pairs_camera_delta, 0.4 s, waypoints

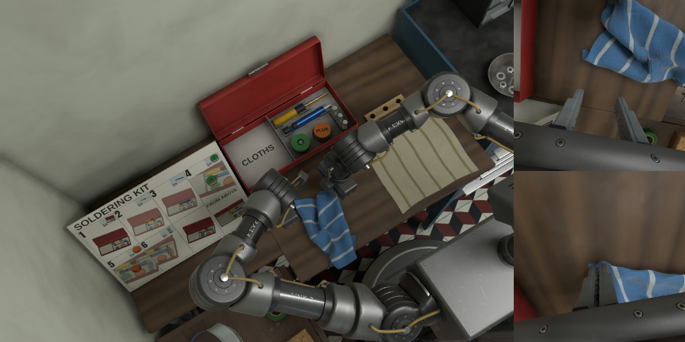R 215 56 1460, 1 41 91, 58 74 -34, 3. L 77 113 1380, 19 29 94, 50 80 -35, 46. Base. Camera 1428, -13 -33 -94

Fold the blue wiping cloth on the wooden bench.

R: position x=+16 y=-20 z=-7 rotation rx=+0.4 ry=+0.6 rz=+0.0 grip=+2 | L: position x=+0 y=+0 z=+0 | base forward=+0 left=+0 turn_left=+0.0
